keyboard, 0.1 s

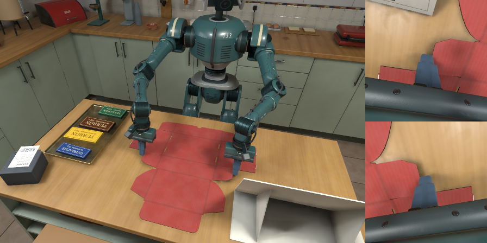R -176 753 719, -7 98 -18, -96 -2 27, 0. L 215 752 612, -5 98 -18, -97 0 26, 0. Base. Camera 778, 0 63 78, 100 0 0

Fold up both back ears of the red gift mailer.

R> d2 r6 s1 L> a2 r6 w1
